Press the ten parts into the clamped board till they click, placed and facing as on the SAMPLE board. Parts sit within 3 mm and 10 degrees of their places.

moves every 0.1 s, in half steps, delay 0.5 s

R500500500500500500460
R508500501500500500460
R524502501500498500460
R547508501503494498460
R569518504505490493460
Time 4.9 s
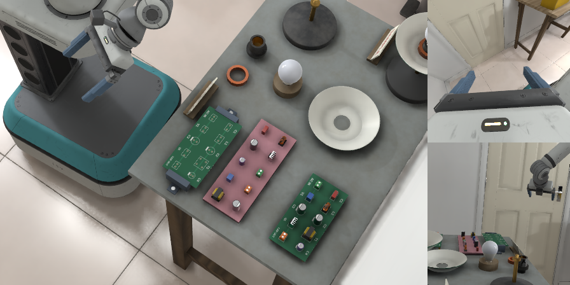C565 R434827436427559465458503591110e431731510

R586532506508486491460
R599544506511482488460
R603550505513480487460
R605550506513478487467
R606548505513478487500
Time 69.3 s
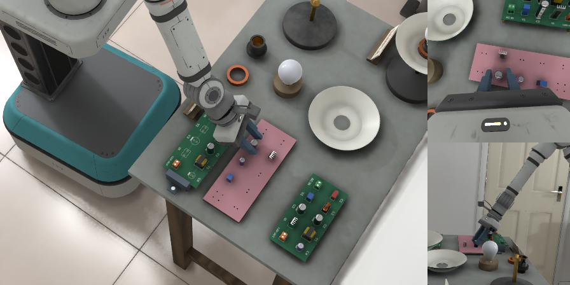C565 R532879421553583481467500406031e465755473

hold
hold
R500486500
R500468500
R496442501498500497500
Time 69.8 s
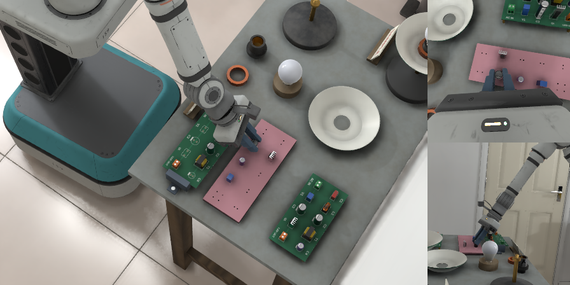C565 R533879421553583481467499406016e465755473

R487424500495502494500
R460422501
R431434504496500498500
R408460504
R397486505
R397510505502500503500
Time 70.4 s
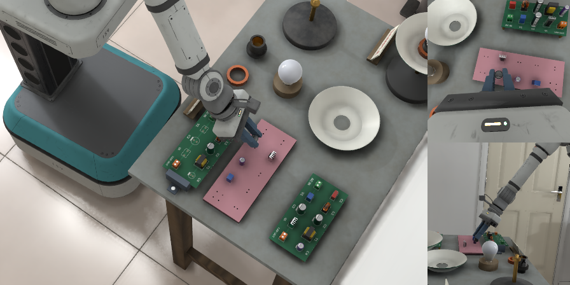C565 R532870421554582480467499406016e462751476

R405526506
R437544504504500505500
R467554503504498505500
R488548502502498503500
R496532501501500502500
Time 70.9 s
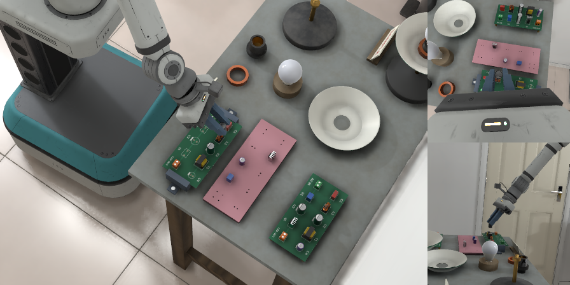C565 R510859422555580478466497406016e447741485

R498514501
hold
hold
hold
hold
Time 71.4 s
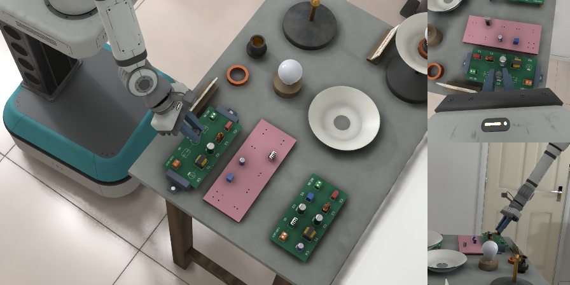C565 R498870423553582480467499406016e444742479

hold
hold
R499508498
R497514500
R499516498
R500516500
R500510500
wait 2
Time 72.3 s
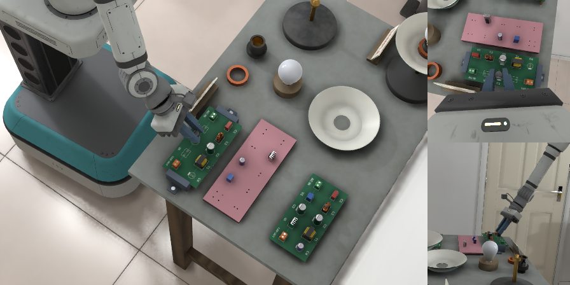C565 R498872423553583480467499406016e445744477

R502510499
R503518498
R503520498
hold
R502510499
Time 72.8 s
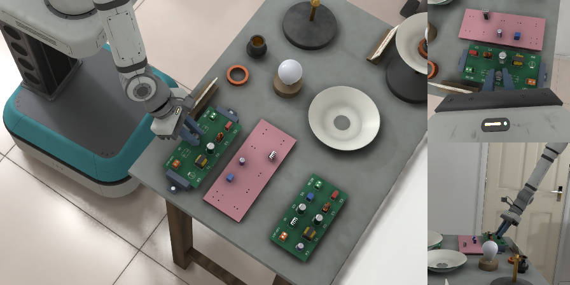C565 R498875423553583481467499406016e446745475

R500500500
R499498498
hold
hold
R500496500
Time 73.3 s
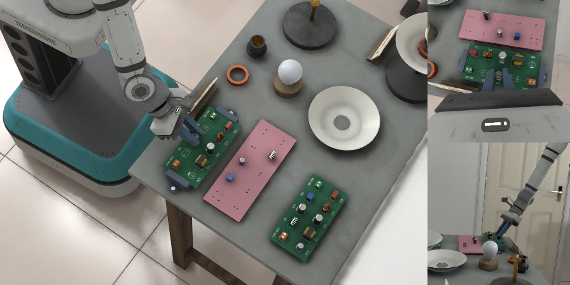C565 R498875423554582480467499406016e446745474

hold
hold
R500496500500500500510
R500496500500500500508
hold
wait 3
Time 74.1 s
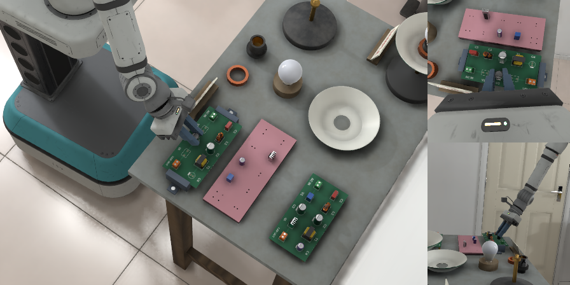C565 R498875423553582481467499406016e446745475

R500492500
R500480500
R509468495500504500500
R527460486499510498500
R554464475499516498500
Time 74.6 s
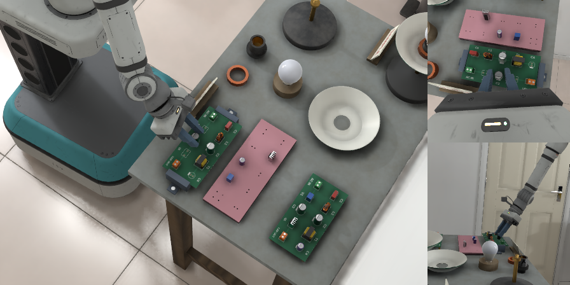C565 R498874423553582480467499406025e446745475

R579480465500520500500
R590496459500522500503
R589504457500524497500
R572516466502520499500
R548532477503514500500
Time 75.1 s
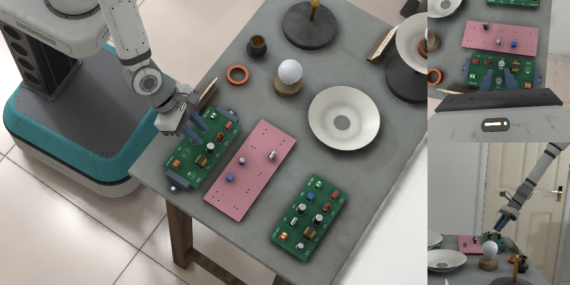C565 R502867421553582477462499407024e445742480

R526534487501508502500
R509522495
R502510499
hold
hold
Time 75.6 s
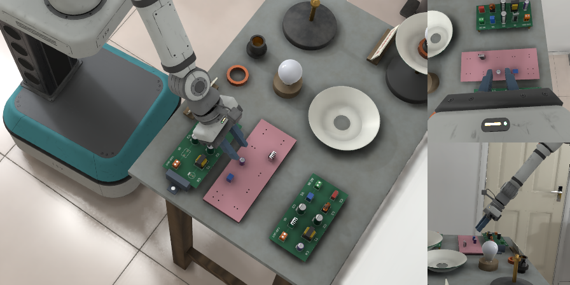C565 R523868411548582469445500416027e457748477

hold
hold
hold
R498516501
R497532500
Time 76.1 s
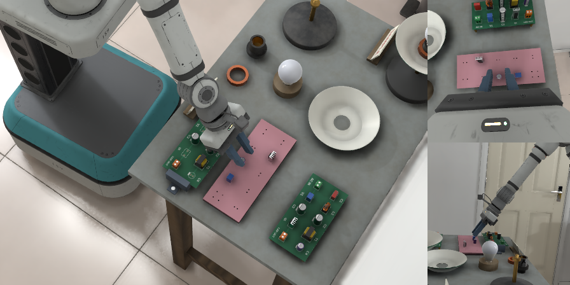C565 R526873410546582468443500418027e461752474

R499536498
R500530500
R500518500
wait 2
R500498500500500500473
hold
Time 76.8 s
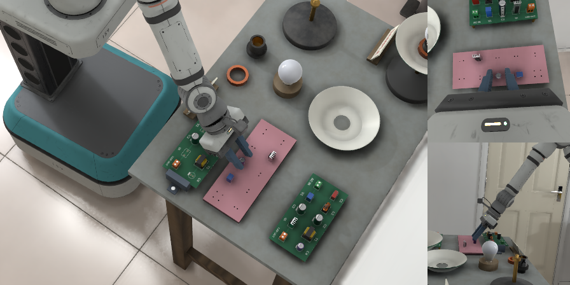C565 R525878410546583468443500418027e463755472

hold
hold
hold
hold
hold
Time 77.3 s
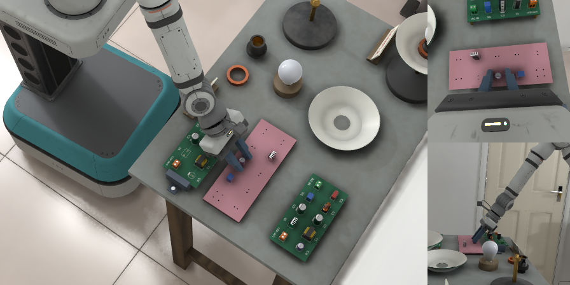C565 R525881410546583468443500418027e464756470

hold
R500492500
R498480501
R497458500499502498500
R493438498495502497500
R471428492495500497500
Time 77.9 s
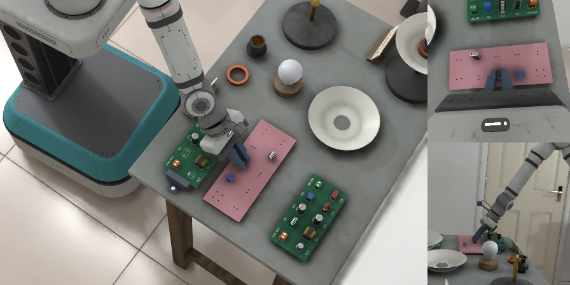C565 R525881410546583468443500418011e464756470

R449432487495500497500
R425454480
R411480478501500502500
R407498477
R414506479504500502500
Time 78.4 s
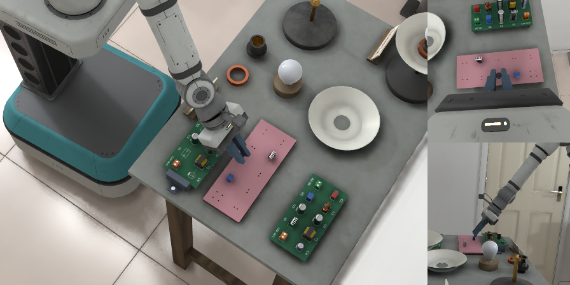C565 R524870409547581465443499418011e461751474

R435518485505498503500
R456528489505500503500
R478530495502500503500
R492522499
R497510500
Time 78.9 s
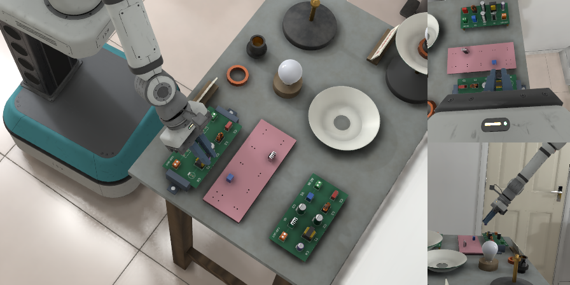C565 R503862404548581465443498418011e447744478

R500504500
hold
hold
hold
hold
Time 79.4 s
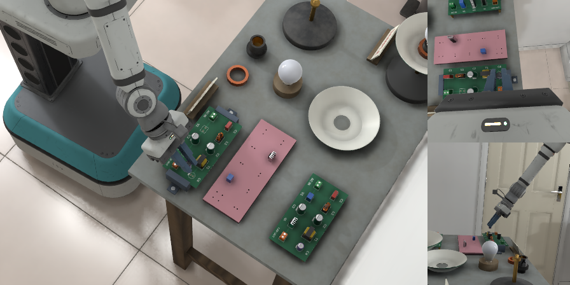C565 R494868402546583468443500417011e444746473

hold
R508504494
R513508487
R511516488
R505522496
R500524500
R500520500
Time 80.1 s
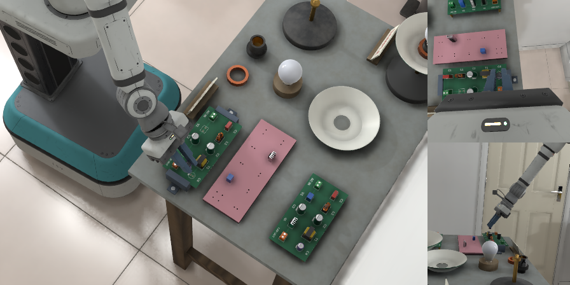C565 R494868402546583468443500418011e444746473

R498516501
R498514501
R500508500
hold
hold
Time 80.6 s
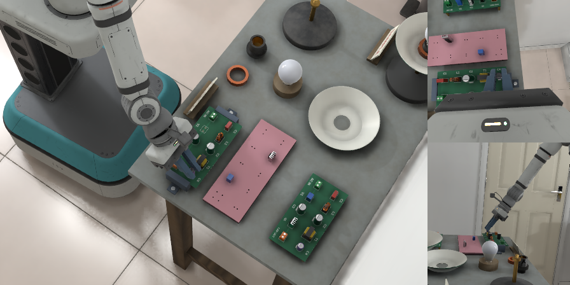C565 R496873400546583468443500418012e446749469

R502510499
R502516499
R502520499
R503516498
R502508499
